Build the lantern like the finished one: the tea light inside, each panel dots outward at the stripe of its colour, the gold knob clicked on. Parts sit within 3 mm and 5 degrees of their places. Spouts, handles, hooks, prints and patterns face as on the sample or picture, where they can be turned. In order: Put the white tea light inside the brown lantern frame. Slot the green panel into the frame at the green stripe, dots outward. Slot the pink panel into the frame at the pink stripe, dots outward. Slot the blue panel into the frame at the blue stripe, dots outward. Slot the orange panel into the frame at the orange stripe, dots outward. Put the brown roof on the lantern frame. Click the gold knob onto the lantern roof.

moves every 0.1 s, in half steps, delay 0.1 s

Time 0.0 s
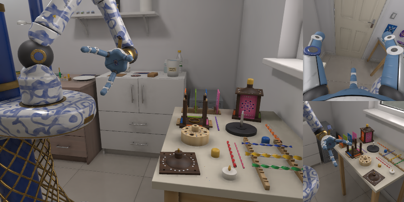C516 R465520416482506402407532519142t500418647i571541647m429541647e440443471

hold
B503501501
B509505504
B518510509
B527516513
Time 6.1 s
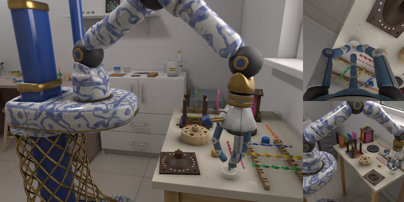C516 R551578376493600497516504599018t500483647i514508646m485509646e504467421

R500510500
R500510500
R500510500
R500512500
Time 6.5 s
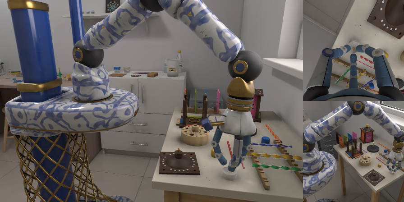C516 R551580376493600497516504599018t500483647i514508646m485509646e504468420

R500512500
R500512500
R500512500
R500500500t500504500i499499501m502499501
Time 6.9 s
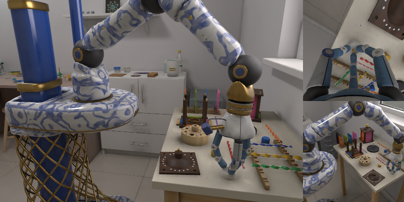C516 R551583376493600497516504599017t500483647i514508646m486508646e505470420

Rt500506500i497498501
Rt500506500m503498501
R498500500t500506500i495497500m504497500
Rt500506499i495497499m504497500
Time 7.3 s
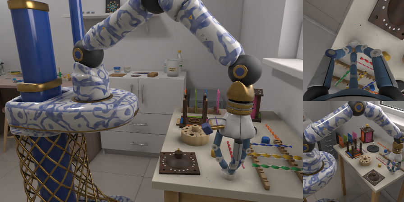C516 R551582376493600497516504599011t500488647i512507647m488507647e505470420

Rt500501499i495497499m504498500
Ri500499499m504498500
Rm504498500
Rt500503499i497498498m502499499
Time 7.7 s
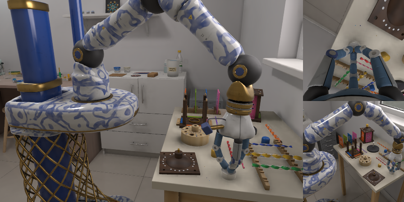C516 R551582376493600497516504599005t500489647i510506647m493504647e505470420

Rt500508497i490495495m505497496
Rt500509496i487493494m507496495
Rm508495495
hold
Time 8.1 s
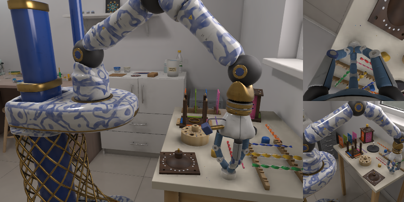C516 R551583376493600497516504599002t500491646i509506647m494503646e505470420

R500498500i490493494m508496495
R500484500
R498468502500496500500
R497446523500488500500
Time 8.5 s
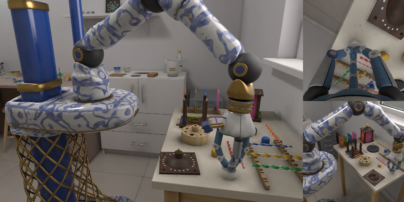C516 R551581376493600497516504599002t500491646i509506647m494503646e505469420

R496430548500478500500
R494424577500472500500
R494428595500468500500t500509496i489491493m509496495
R493436610500466502500t500510495i487491492m511495494
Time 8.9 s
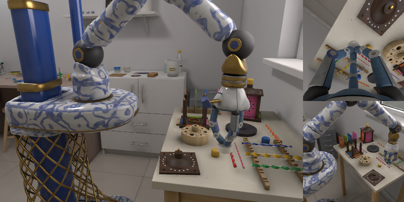C516 R550566387495600496499504600002t500491646i509506647m494503646e499458427

R493444616500464502500t500511494i486490490m512494492
R493452620500464502500
R492458624500466502500
R492462624502466502500i486490491m511495493
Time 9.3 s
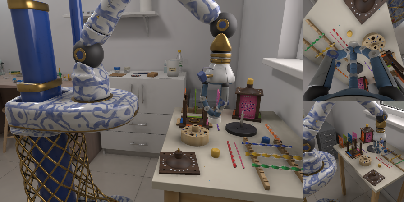C516 R549556408495600494476504597001t500492646i509506647m494503646e490445439

R492466624502466502500e466470552
R492470624500466502500
R493476628500466500500
R493484626502466500500t500509495i488490492m510495494
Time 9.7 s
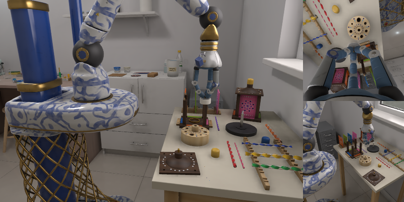C516 R547548438497600493451504587001t500492646i509506647m494503646e483438450

R493494626502466502500i489491493m509496495
R494514614500466502500i488490492m510495494
R497536597500470500500t501507496i490492493m507497496
R499554560502480500500
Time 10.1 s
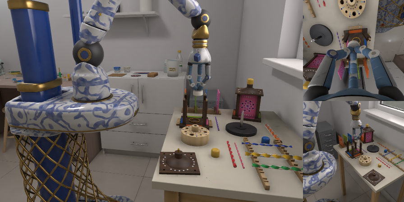C516 R546549463498600492431504572001t500492646i509505647m494503646e480437458

R499566525502490500500t501509495i488491492m508496495
R501572504t501510495i487490492m510495494
R502572500t501511494i486490491m511495493
R502562498t501511494
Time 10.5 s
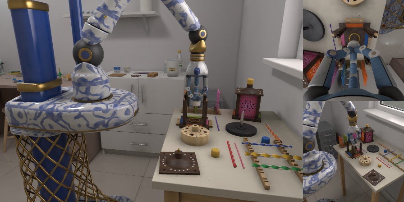C516 R546563468499600493426504567001t500491646i509505647m494503646e488441460

R500548498t501511494
R500526500t501509495i488491492m509496495
R500510500500500500500t501507497i490492494m507497497
R500500500t501507496
